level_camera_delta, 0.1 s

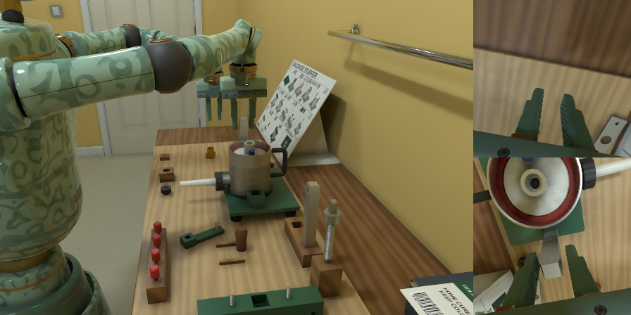R 15 298 913, 0 100 0, -99 0 -16, 32. L -79 371 1223, 0 100 0, 99 0 13, 22. Base. Camera 485, 0 39 92, 100 1 0

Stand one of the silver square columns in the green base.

R500498500500500500500 L500500500 B500500500
